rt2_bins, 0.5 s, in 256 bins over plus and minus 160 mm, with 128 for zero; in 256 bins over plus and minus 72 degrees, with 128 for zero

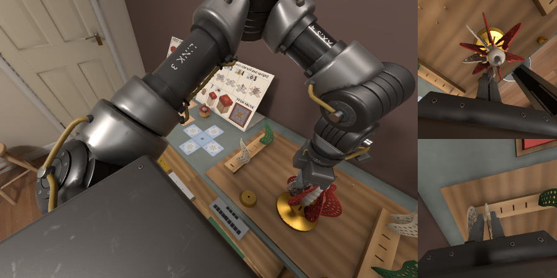R 619 -261 121, 0 0 -100, -100 4 0, 16. L 445 42 180, 0 0 -100, -88 -47 0, 1. Base. Camera 107 58 594, 48 50 -72, 72 -69 0

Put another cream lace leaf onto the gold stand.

0 128 128 126 128 128 128 218 128 128 127 128 128 128 255 128 128 128
